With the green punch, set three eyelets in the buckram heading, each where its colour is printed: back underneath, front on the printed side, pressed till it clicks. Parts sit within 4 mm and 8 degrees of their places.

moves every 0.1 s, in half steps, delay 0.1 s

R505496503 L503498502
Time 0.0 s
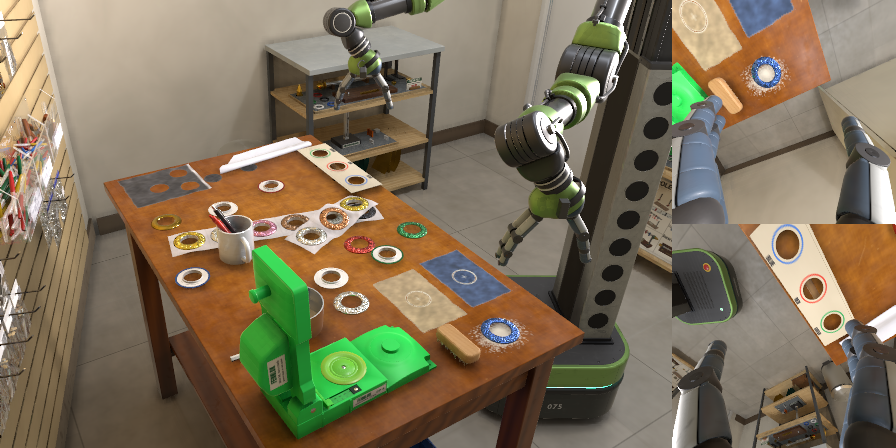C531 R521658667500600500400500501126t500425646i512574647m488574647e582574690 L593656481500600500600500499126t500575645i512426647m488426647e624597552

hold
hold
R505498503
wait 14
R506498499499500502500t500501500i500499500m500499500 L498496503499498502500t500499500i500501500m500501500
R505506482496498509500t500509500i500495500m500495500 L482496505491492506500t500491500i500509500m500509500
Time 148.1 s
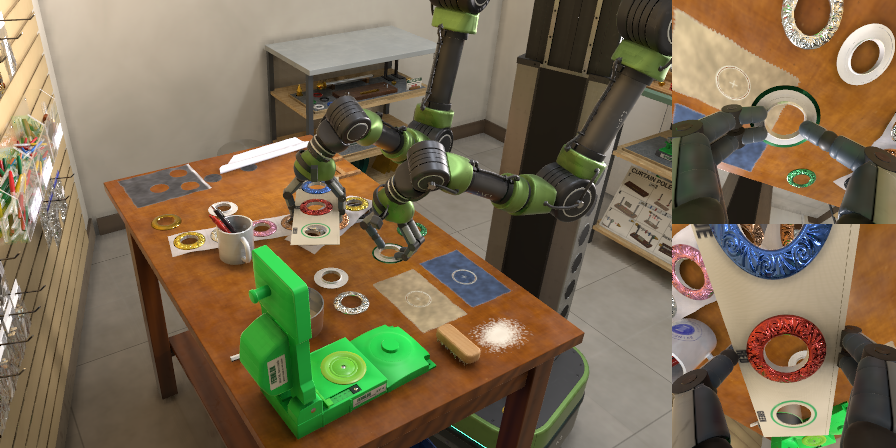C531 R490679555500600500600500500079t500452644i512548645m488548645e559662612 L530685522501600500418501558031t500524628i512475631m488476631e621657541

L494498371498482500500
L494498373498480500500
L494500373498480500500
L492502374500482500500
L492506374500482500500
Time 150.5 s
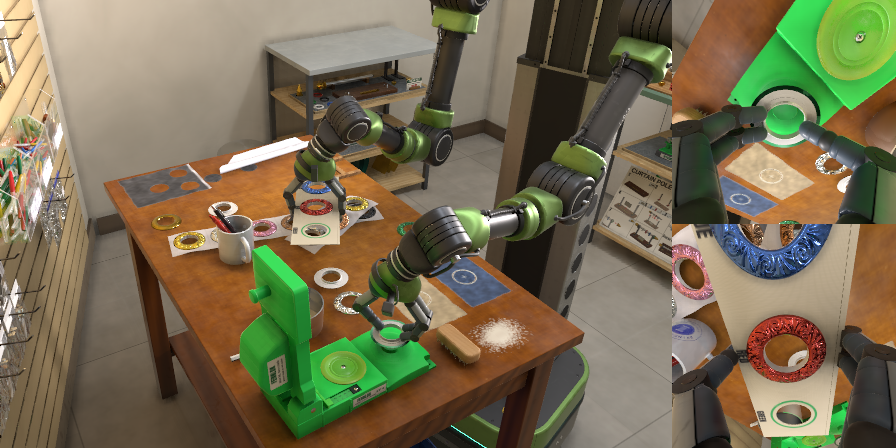C531 R490679555500600500600500500079t500452644i512548645m488548645e559662612 L526689465501600499405501532031t500524628i512475631m488476631e609643515

L503526504496500501500
L502522502
L502518502t500496498i500503499m500503499
Lt500499500i500501500m500501500
Lt500501500i500499500m500499500
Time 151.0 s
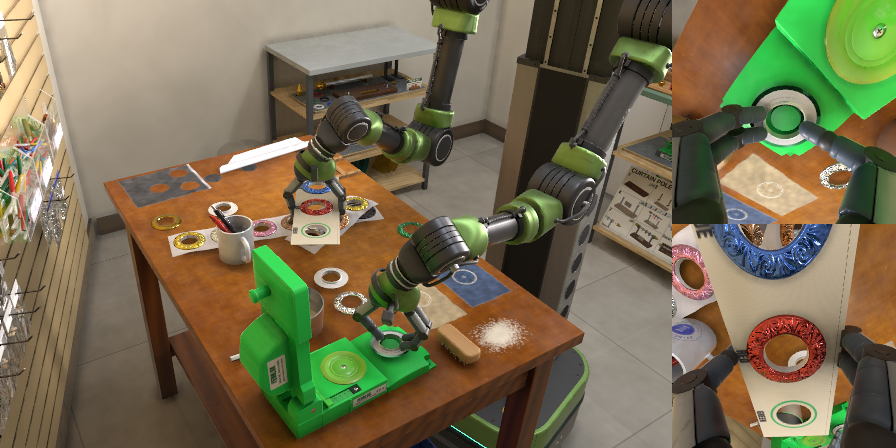C531 R490679555500600500600500500079t500452644i512548645m488548645e559662612 L526696466501600497405502532031t500524628i512475631m488476631e610645517

L502502502t500503501i500498500m500498500
Lt500504501i500496500m500496500
Lt500506501i500495500m500495500
Lt500507501
Lt500507501i500498499m500496499
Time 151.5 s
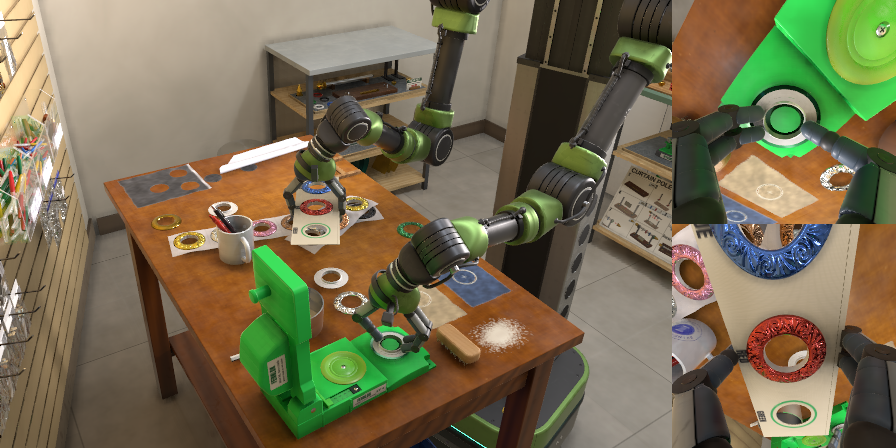C531 R490679555500600500600500500079t500452644i512548645m488548645e559662612 L526696466501600497405502532037t500526628i512472631m488473631e610645517

Lt500506501
Lt500505501
hold
Lt500503501
Lt500499500i500501499m500501500
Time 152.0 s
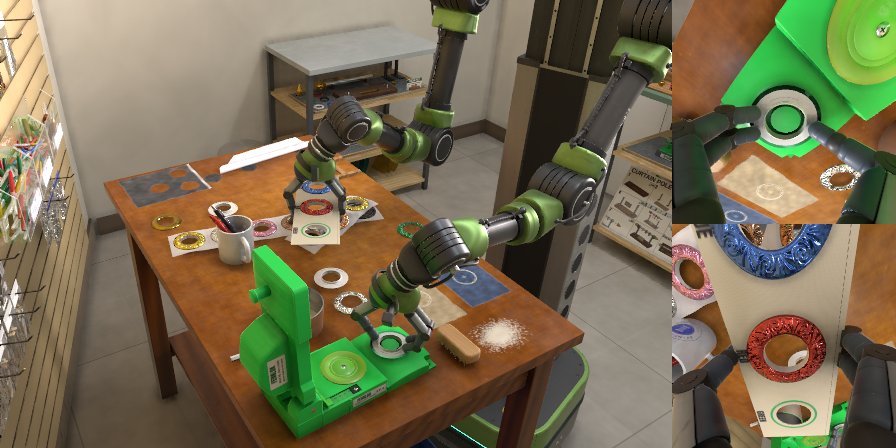C531 R490679555500600500600500500079t500452644i512548645m488548645e559662612 L526696466501600497405502532047t500533629i512470630m488469630e610645517

Lt500496499i500503499m500503499
Lt500493498i500505499m500504499
Lm500504499
Lt500496500m500503500
L500490502t500499501i500499500m500500501
R502498500 L502478502t500499501i500502500m500502501
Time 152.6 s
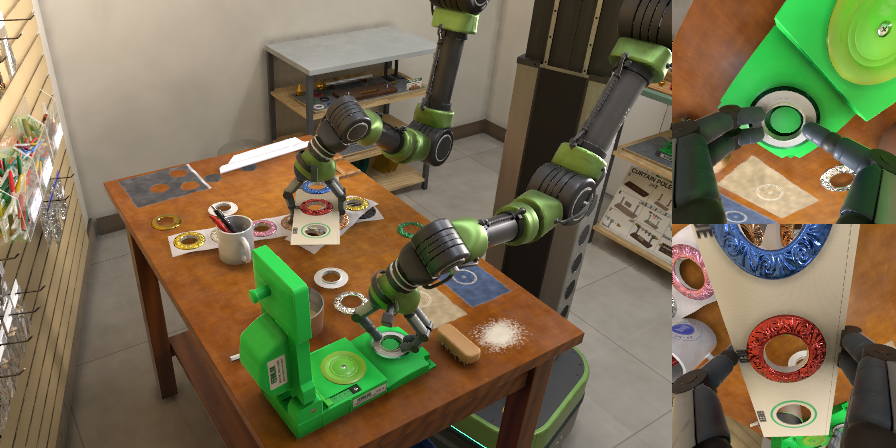C531 R490679555500600500600500500079t500452644i512548645m488548645e559662612 L526696466501600497405502532035t500527627i512474630m488474629e610645517

R508498485500498502500 L505460503t500498500i500503500m500503500
R516498463500494502500 L512450512t500497499i500504499m500504499
R528500435500490502500 L534452533t500497502i500504501m500504501
R524500446 L536470535t500497502i500504501m500504501
R515498469 L526486524t500497502
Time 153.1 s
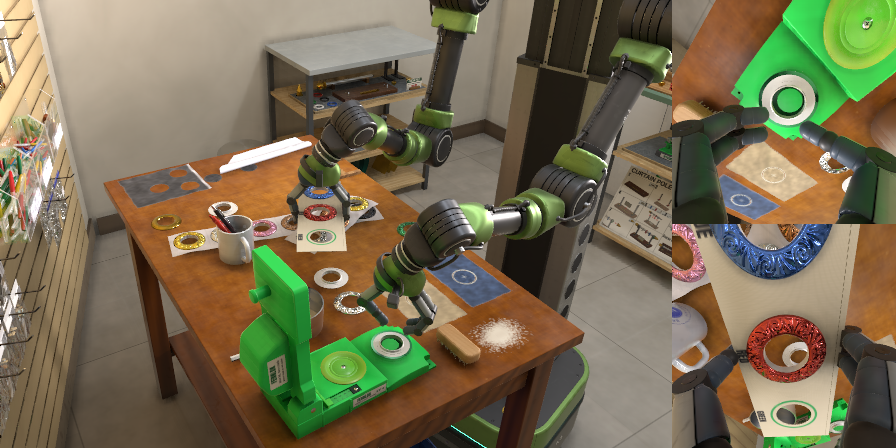C531 R493679547499600500600501503079t500452644i512548645m488548645e559661610 L529688469501600496405502532029t500524629i512478630m488477630e611646518

Lt500498500i500501500m500502500
Lt500499500
hold
hold
hold
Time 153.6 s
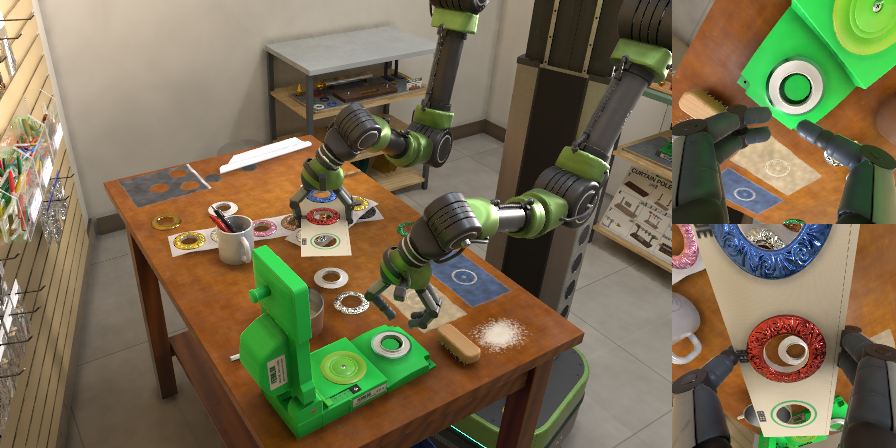C531 R494679545499600500600501504079t500452644i512548645m488548645e558661608 L531687471501600496405502532025t500521630i512480630m488480630e614649520

hold
R509498482500498500500 L517494520500502500500
R518498461500494500500 L533492539
R530498431502490500500 L555490568500504500500
R538500409502486502500 L571488588502506500500
R544498394500484502500 L581490601502508500500
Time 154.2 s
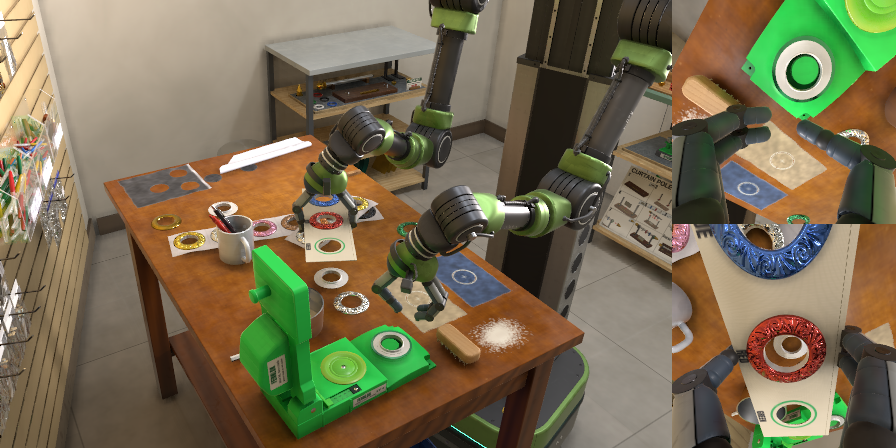C531 R496679539500600500600500507079t500452644i512548645m488548645e558660605 L536686477501600496406502534025t500521630i512480630m488480630e618652525

R545498390500484502500 L583494604504508499500
R547498387500484500500 L586498606504508499500
R545500388500482500500 L586498606504508499500
R545510390500482500500 L586498608502510500500
R544522394500482500500 L586500608502508500500
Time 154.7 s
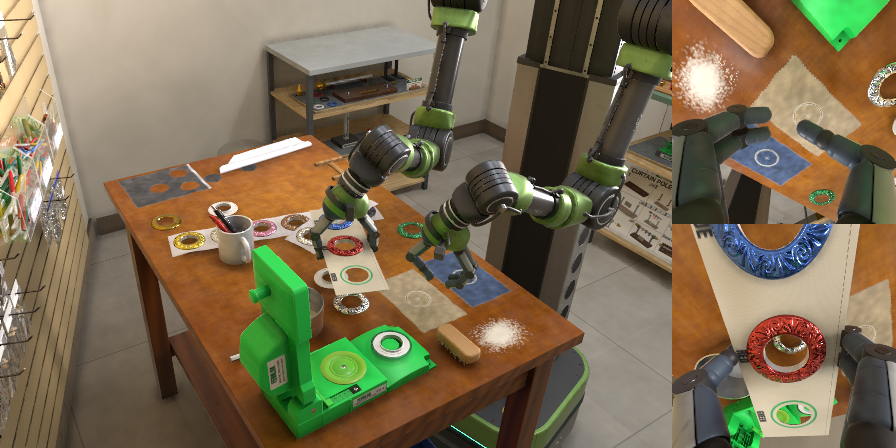C531 R506679514498600502598501520079t500452644i512548645m488548645e557655590 L554685500500600498408501539025t500521630i512480630m488480630e636661540

R541540400500482500500 L584500606504508499500
R537554411500484500500 L581500603504508499500
R530556431500486500500 L568500586
R521546452498490500500 L553500567502506498500
R510528474498494500500 L530500538
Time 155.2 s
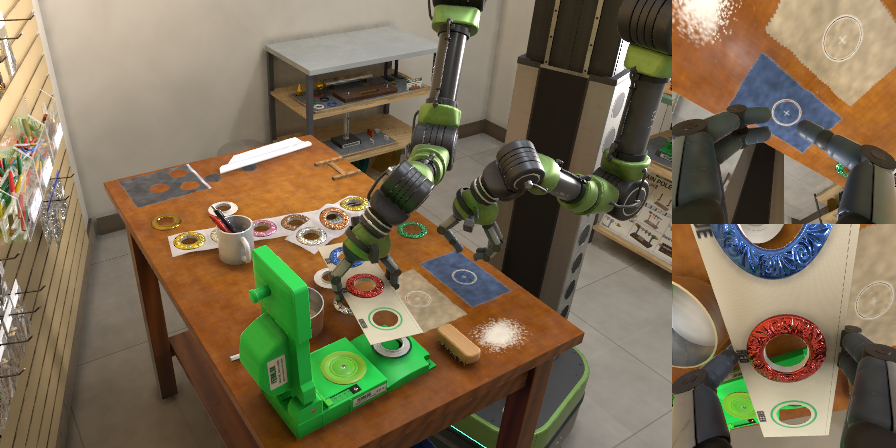C531 R515689492498600503595501532079t500452644i512548645m488548645e557648578 L572685523499600499411500545025t500521630i512480630m488480630e657663554

L513498518
L503500506502500500500
hold
hold
hold
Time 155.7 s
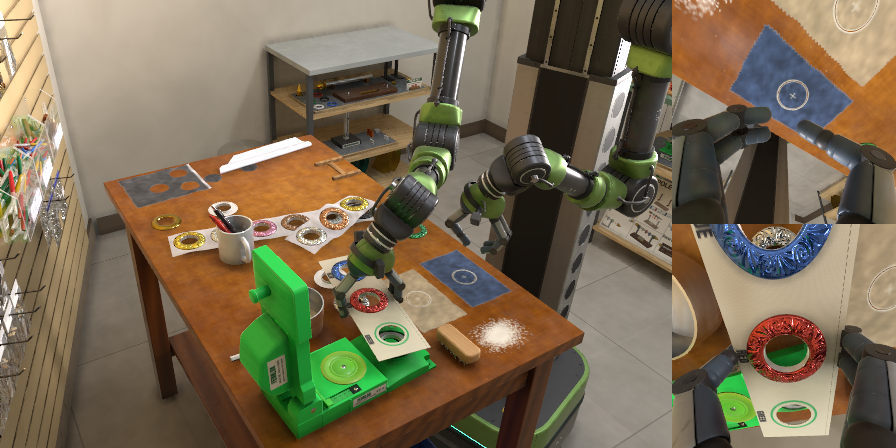C531 R516692488498600502594501535079t500452644i512548645m488548645e558647576 L576685528500600500411500546025t500521630i512480630m488480630e662663556

L500498502
R501498504
R499498504 L499498504
hold
hold
hold
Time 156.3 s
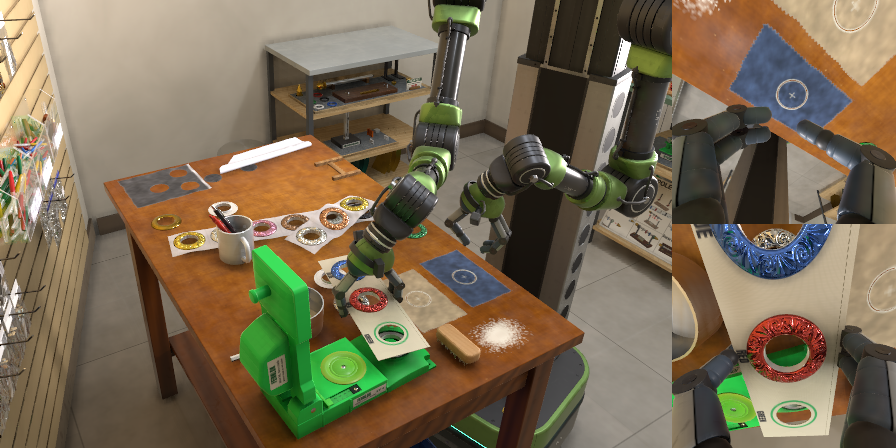C531 R516692489498600502594501535079t500452644i512548645m488548645e558648576 L575685528500600500411500546025t500521630i512480630m488480630e661663556

R503512504502500502500
R505526503
R505530503
R505524503
R503518504
R502514502498500498500
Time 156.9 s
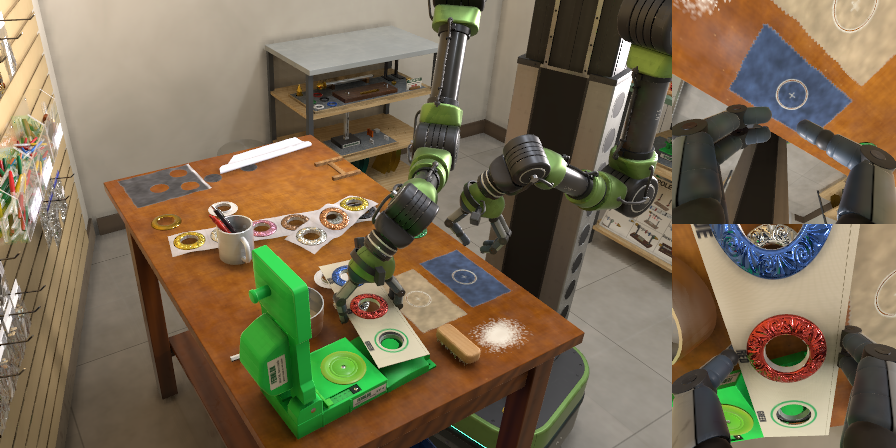C531 R517697489497600503594501535079t500452644i512548645m488548645e558648576 L575685528500600500411500546025t500521630i512480630m488480630e661663556

R500510502
hold
hold
hold
R500498498
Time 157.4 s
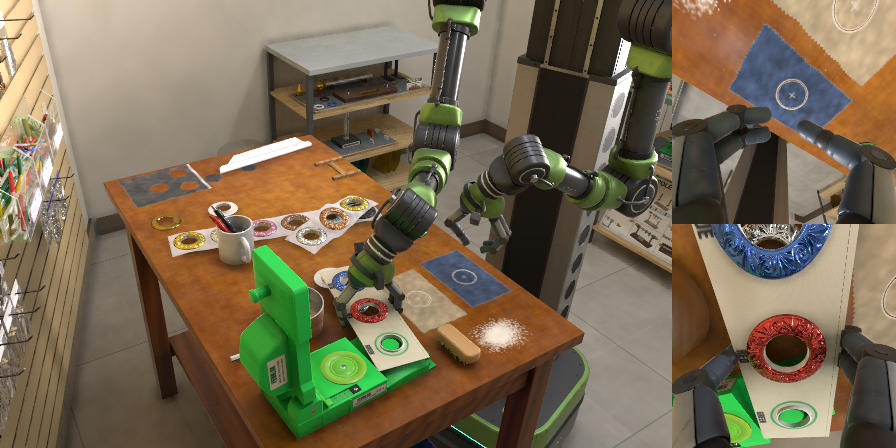C531 R517699489498600502594501535079t500452644i512548645m488548645e558648577 L575685528500600500411500546025t500521630i512480630m488480630e661663556

R497498496t500522498i500483500m500483500
Rt500508500i500494501m500494501
Rt500499500i500500501m500500501
Rt500499500i500502500m500502500
Rt500498500i500502500m500502500
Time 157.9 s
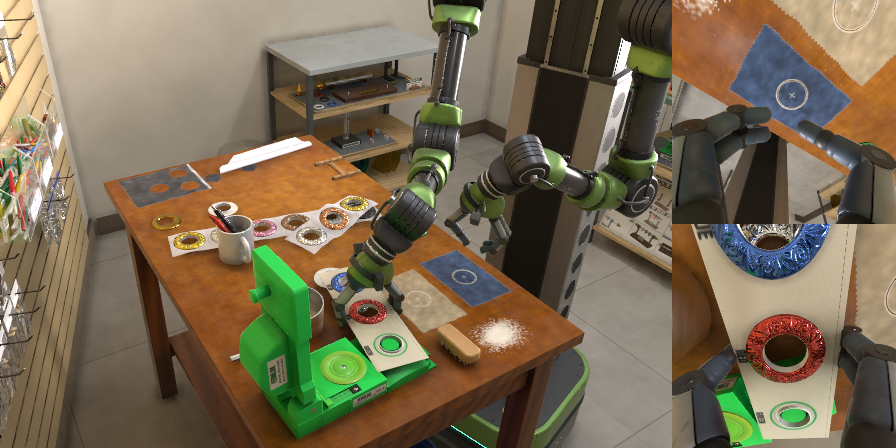C531 R516699488498600503594501535084t500448644i512550646m488550646e558648576 L575685528500600500411500546025t500521630i512480630m488480630e661663556

Rt500498500i500503500m500503500
Rt500490500i500510500m500510500
Rt500482500i500518500m500518500
Rt500486501i500515500m500513500
Rt500494501i500506500m500506500
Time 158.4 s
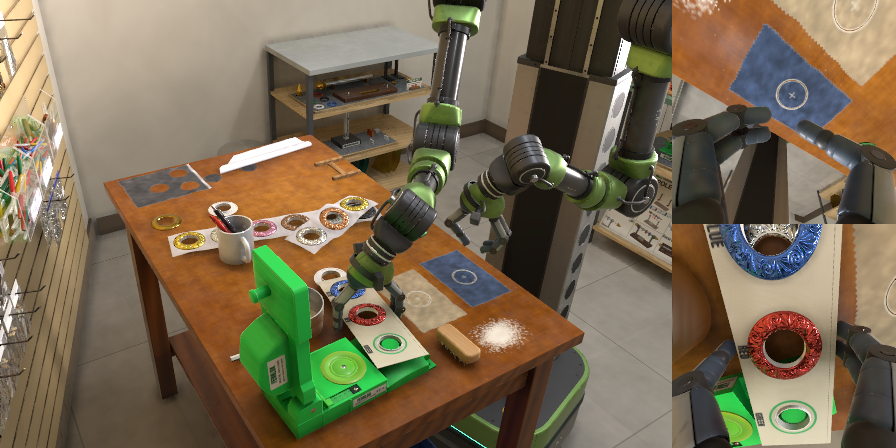C531 R516699488498600503594501535112t500435645i512564646m488564646e558648576 L575685528500600500411500546025t500521630i512480630m488480630e661663556

hold
hold
Rt500501500
Ri500499500
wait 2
R502478502
R502458502t500496500i500504500m500503500
R504434499496504499500t500488498i500512498m500512498
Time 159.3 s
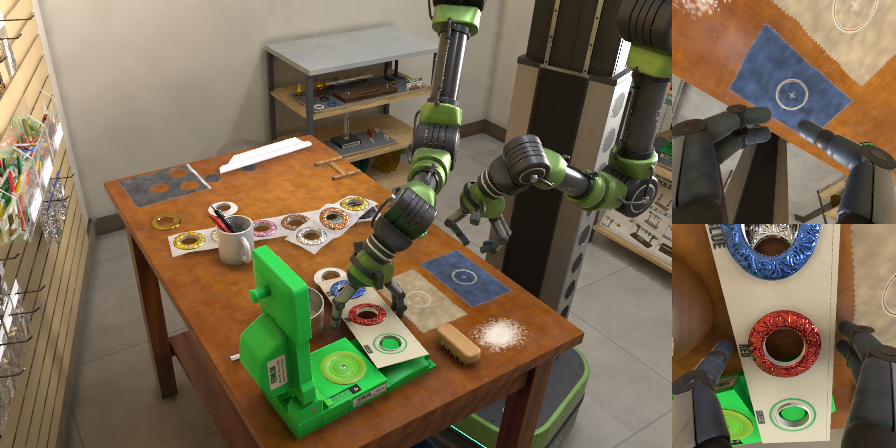C531 R516697488498600503594501535116t500433645i512566646m488567646e558648576 L575685528500600500411500546025t500521630i512480630m488480630e661663556

R505426495489510496500t500484495i500516495m500516495
R510436484471530484500
R514456472453548473500m500506497
R512470464440562465500
R510472458435568462500
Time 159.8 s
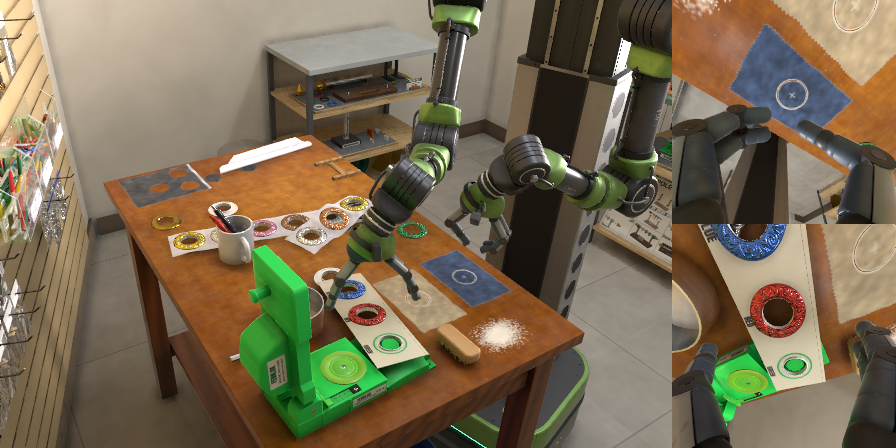C531 R519685484507598482599495515126t500417641i512582642m488582642e557648577 L575685528500600500411500546025t500521630i512480630m488480630e661663556

R502470459437570459500
R491464457441570459500
R477460459443572456500
R467454461444574456500
R454452467448574454500
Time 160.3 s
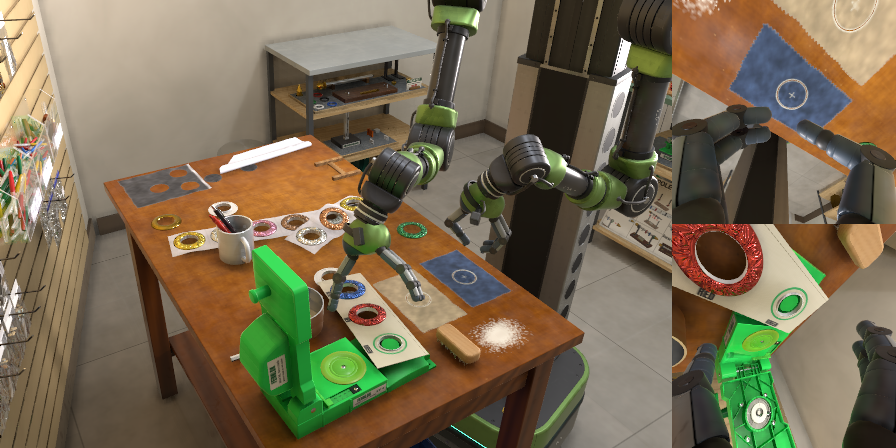C531 R517677473512574434587461471126t500416641i512582642m488582642e556651583 L575685528500600500411500546025t500521630i512480630m488480630e661663556

R445450472450574453500
R436450480452574451500
R429452489454576451500
R424454496455576448500
R419458503455576448500
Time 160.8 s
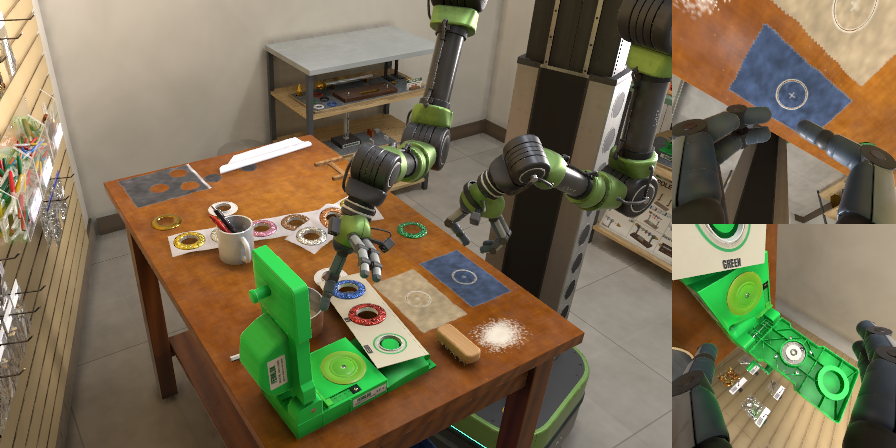C531 R503665467487544411541420455126t500416641i512582642m488582642e553651584 L575685528500600500411500546025t500521630i512480630m488480630e661663556

R417464511457576448500
R416470519459578446500
R417476525463576445500
R418482533465576443500
R423488538467576443500
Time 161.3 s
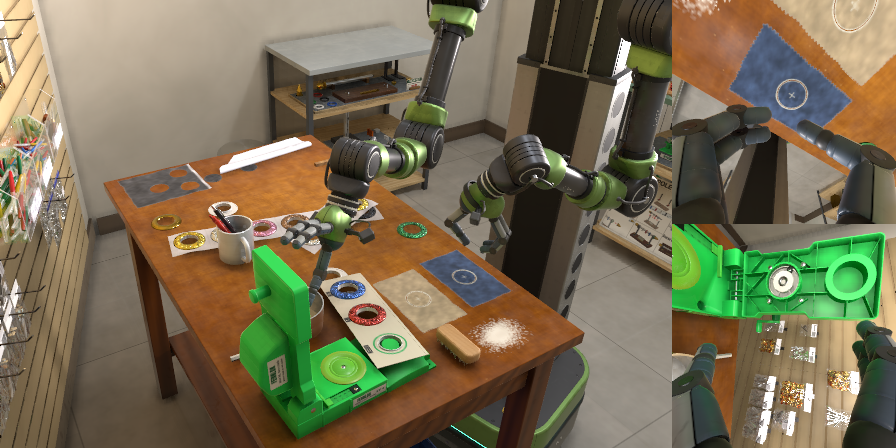C531 R483658470449530419480405477126t500416641i512582642m488582642e549650583 L575685528500600500411500546025t500521630i512480630m488480630e661663556

R428494542466576441500
R434500543468576440500
R440504546470576438500 L501500504
R448506545472574438500 L493500517500504500500
R457508545472574436500 L482500537498510498500
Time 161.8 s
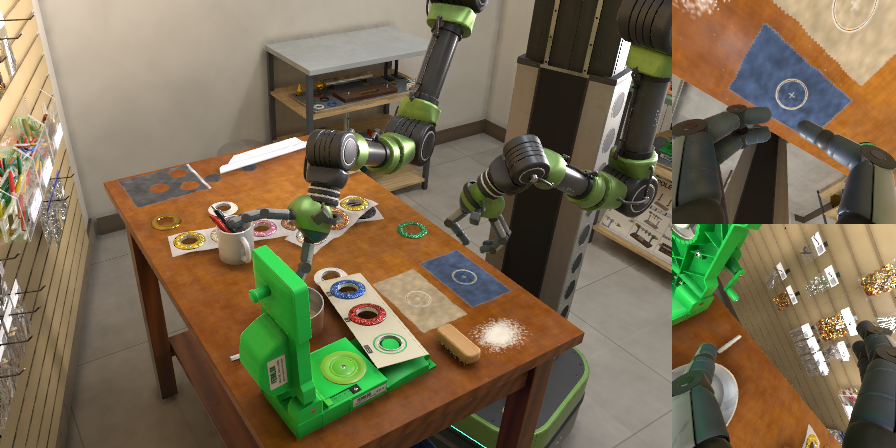C531 R467658479426544449438425525126t500416641i512582642m488582642e543647581 L575685528500600500411500546025t500521630i512480630m488480630e662663556

R464508540474572435500 L464498564498518498500
R471508537475572433500 L453498588498522498500
R478506530479572430500 L445498602498526498500
R485504523483572428500 L442498608500528498500
R492498511488570427500 L442498608500528498500
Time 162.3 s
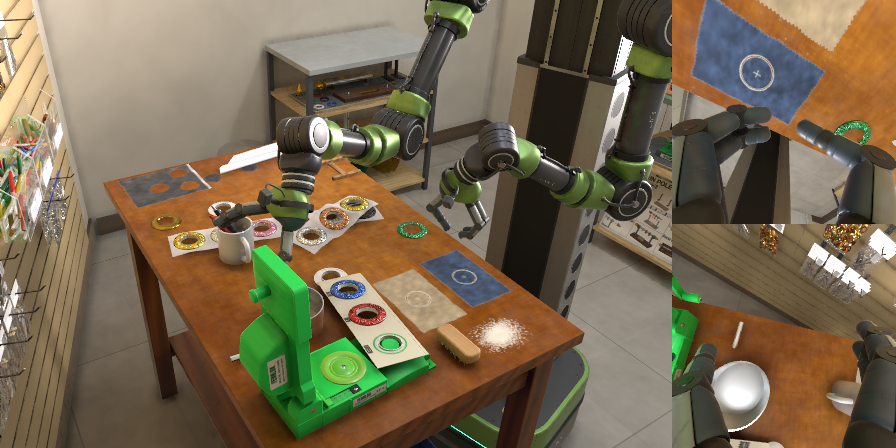C531 R460661488437575479438469572126t500416641i512582642m488583642e535641578 L566685545502600498419503559025t500521630i512480630m488480630e657664553

R497494505494568426500 L442500608500528498500
R500490498498566425500 L442504608498528498500
R501488496499564427500 L442510606500528498500
R501488494500554437500 L444524604500528498500
R501490496500540451500 L449534597500528498500
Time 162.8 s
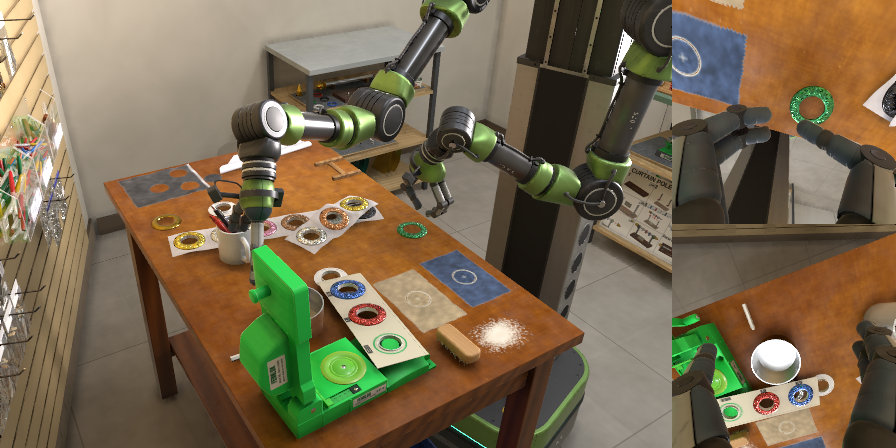C531 R460661488483599498475497597126t500416641i512582642m488583642e523626570 L552686569504600495434506575025t500521630i512480630m488480630e643663553

R502492498500522472500 L460538579500522498500
R504494499500510488500 L473532557500516500500
L487520530500510500500
hold
hold
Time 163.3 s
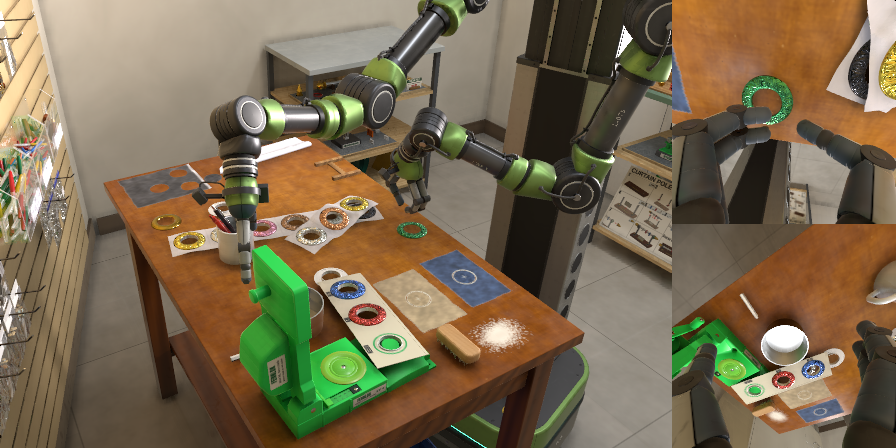C531 R460660488500600500489500599126t500416641i512582642m488583642e517618568 L544693583504600494446508584025t500521630i512480630m488480630e633661556

hold
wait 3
R504498499 L504500499
hold
hold
L502498500
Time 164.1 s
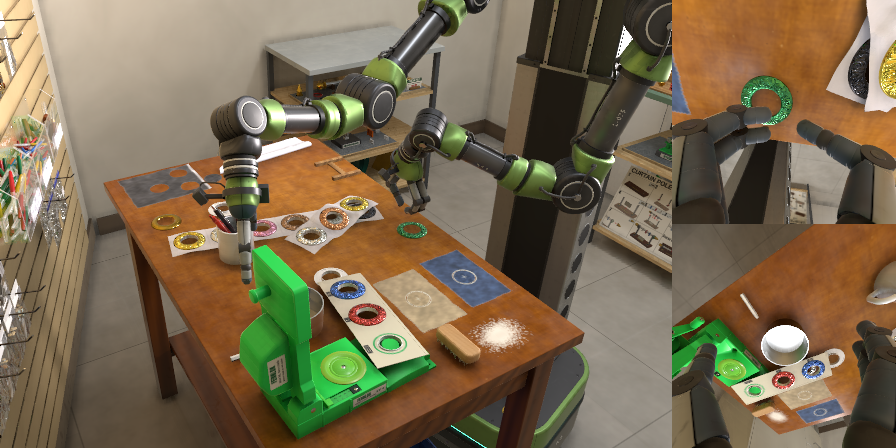C531 R460660488500600500489500599126t500416641i512582642m488583642e517618568 L544693582504600494446507584025t500521630i512480630m488480630e633661556

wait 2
L503518495500492500500
L505538493500486500500
L505550493500484500500
L503548495500488502500
L504538497
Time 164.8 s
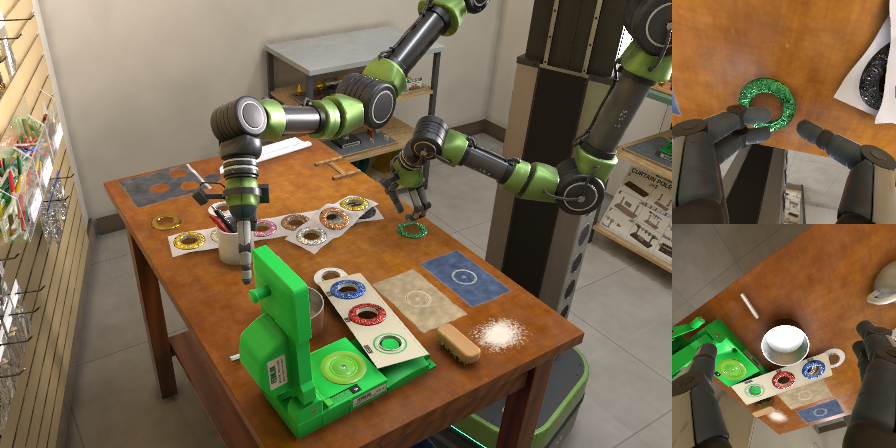C531 R460660488500600500489500599126t500416641i512582642m488583642e517618568 L545698581505600494441508580025t500521630i512480630m488480630e635662556

L504530499
L502516500
hold
hold
hold
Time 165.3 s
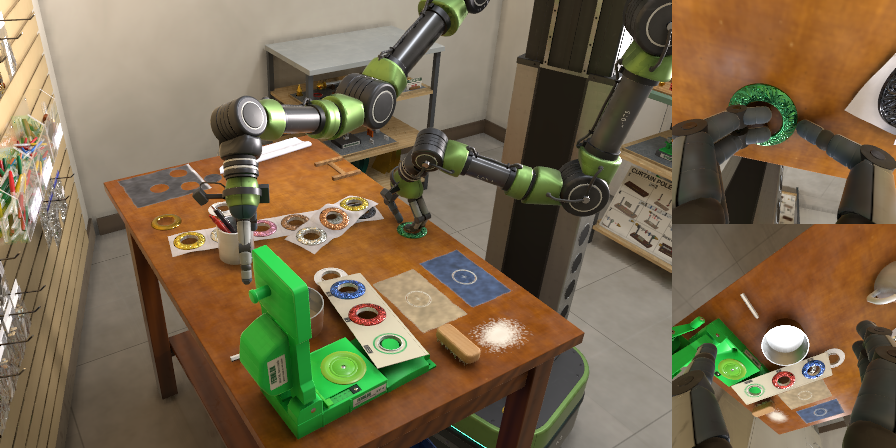C531 R460660488500600500489500599126t500416641i512582642m488583642e517618568 L545704581504600495439507579024t500521629i512480630m488480630e637662555

L502502500
Lt500496500i500504500m500504500
Lt500495500m500505500
Li500504500m500505500
Lt500496500i500504500m500505500
L502500500t500496500i500504500m500505500
Lt500496500i500504500m500505500
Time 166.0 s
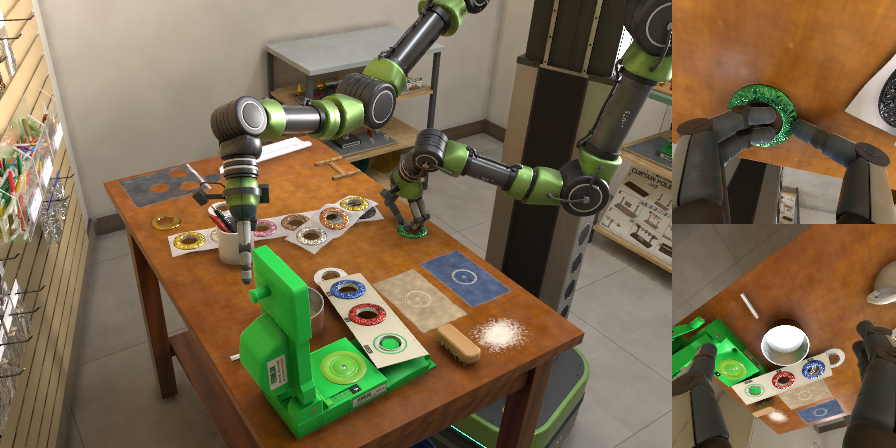C531 R460660488500600500489500599126t500416641i512582642m488583642e517618568 L545705581504600495439507579014t500516629i512484630m488485630e637662555

Lt500496501i500505500m500505500
Lt500501501i500505500m500500499
L502502500i500506500
Li500506499m500499499
Lt500499499i500501499m500501499
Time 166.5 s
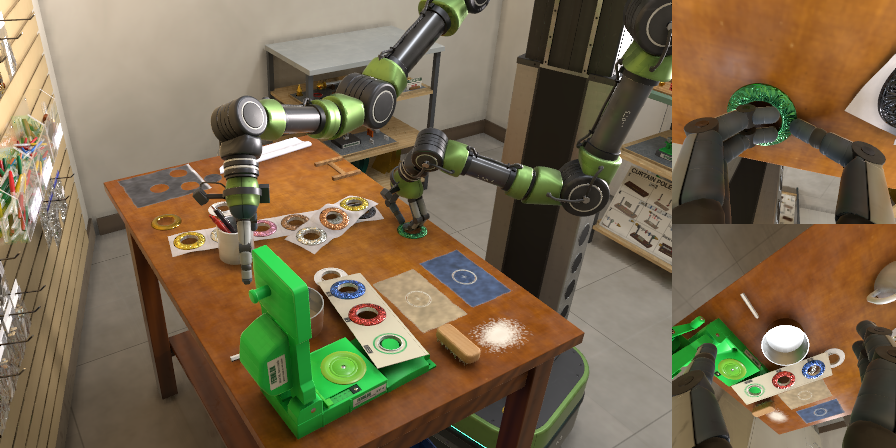C531 R460660488500600500489500599126t500416641i512582642m488583642e517618568 L545704581504600495439507579010t500515630i512488631m488487631e637662555

Lt500496498i500501499m500503499
Li500502499
L502500500i500502499
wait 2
L502494500
L502488502
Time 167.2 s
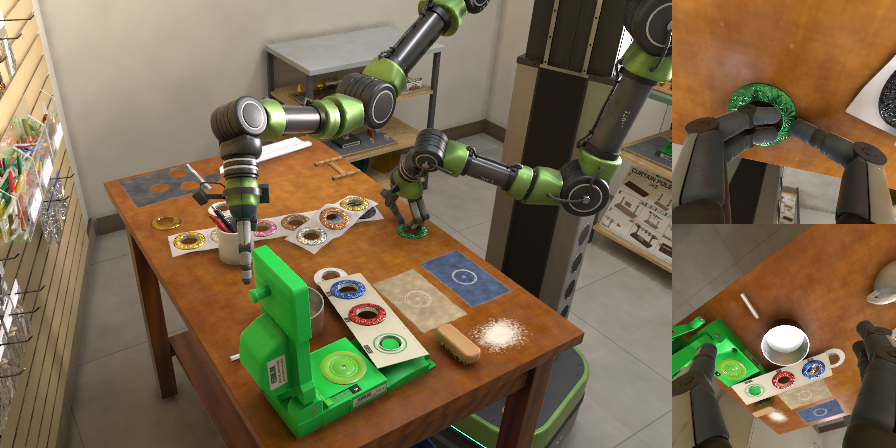C531 R460660488500600500489500599126t500416641i512582642m488583642e517618568 L545704581504600495439507579010t500515629i512488631m488487631e637662555

L500478502
L500470500
R504498501 L499456496500498500500
L500446486
L491440459500492500500
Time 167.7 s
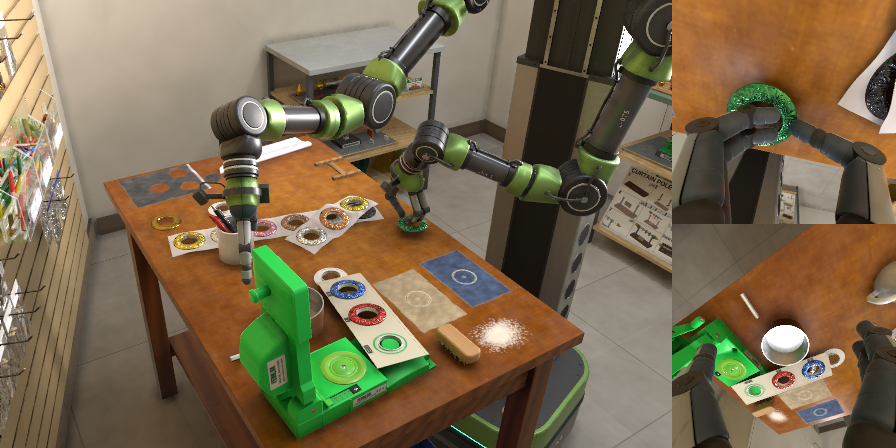C531 R460660488500600500489500599126t500416641i512582642m488583642e517618568 L545698580504600495438507578010t500514629i512488631m488487631e636662555

L485440428500488500500
L478448400500484500500
L476458386500482500500
L475472380498482498500
R504494501 L477482378498482498500
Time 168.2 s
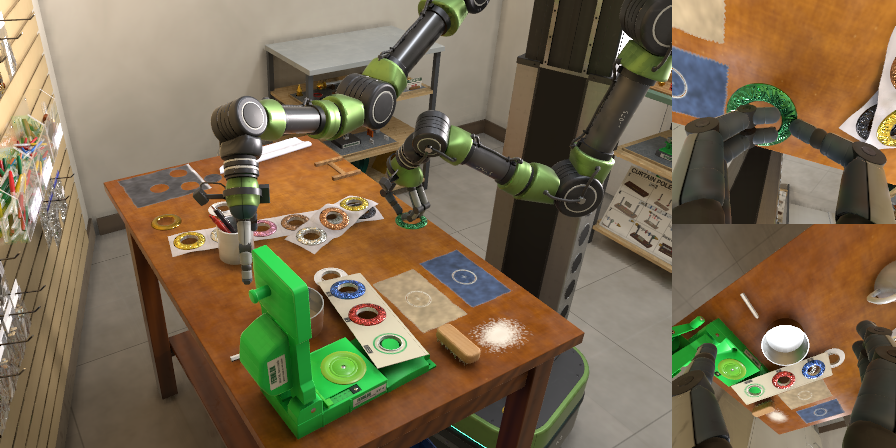C531 R460660488500600500489500599126t500416641i512582642m488583642e517618568 L540687562505600496430506571010t500514629i512488631m488487631e632661553

R508476501499496504500 L474490376498482500500
R514452500496492511500 L474494376498482500500
R522418499493488517500 L474496375498482500500
R532392495492484524500 L476498376498482500500
R537378488490482528500 L474498376498482500500
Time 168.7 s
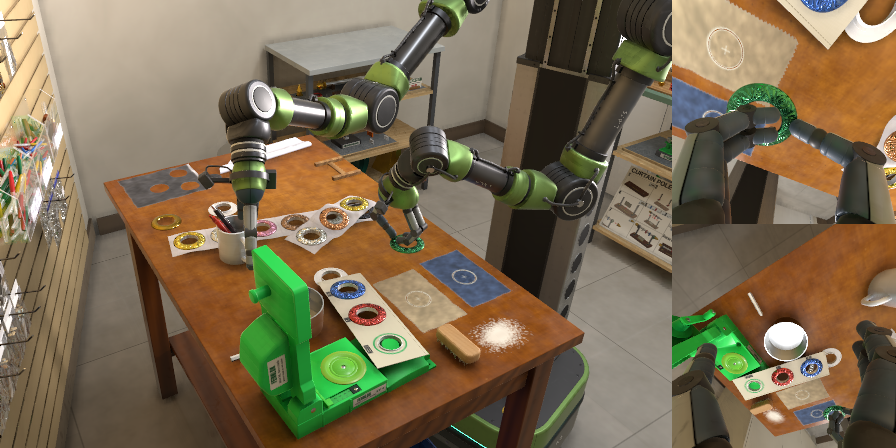C531 R462650487493600497484502599126t500416641i512582642m488583642e519620568 L534685533506600496421507561010t500514629i512488631m488487631e625659546

R541376477491480530500 L474498376498482500500
R544388457489478532500 L474498375498482500500
R548404434489474534500 L474498375498484500500
R548430409489474534500 L474498374500484502500
R550454393487476534500 L474500376498482502500
